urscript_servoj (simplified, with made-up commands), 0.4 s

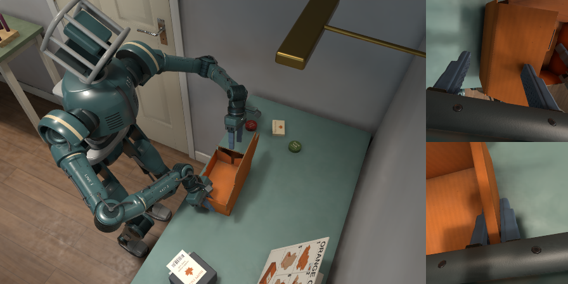R joints 73 28 -97 101 40 -70 80, 520 -69 825, 53 4 -85, 7 -100 -1, 9. L joints 50 48 -45 103 78 -83 43, 493 188 919, 19 -41 -89, -2 -91 42, 68. Torso joints 377. Base. Camera 867 -659 2061, -31 55 -78, 89 46 -3
right: servoj([1.2684, 0.4873, -1.6870, 1.7569, 0.6987, -1.2272, 1.4039])
right: rq_move(233)
left: servoj([0.8684, 0.8356, -0.7805, 1.7983, 1.3570, -1.4418, 0.7581])
left: rq_move(97)
set_torso([0.377])
set_base([0.000, 0.000, 0.0000])

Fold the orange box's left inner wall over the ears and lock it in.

right: servoj([1.2485, 0.4846, -1.7011, 1.7467, 0.6644, -1.2076, 1.4199])
right: rq_move(236)
left: servoj([0.8685, 0.8233, -0.7890, 1.7890, 1.3461, -1.4394, 0.7590])
left: rq_move(69)
set_base([0.000, 0.000, 0.0002])
